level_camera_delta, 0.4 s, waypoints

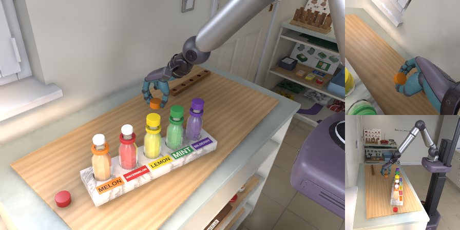R -19 509 744, -1 100 0, -85 -1 53, 31, tips 15 22 124, 24 68 125, 6 68 125, -10 42 56, -22 42 51. Base. Camera 1491, 4 60 80, 100 -7 0

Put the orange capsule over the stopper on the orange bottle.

R421436366500474500485t501519496i499491498m501491497r500500500l501499500 B500500500
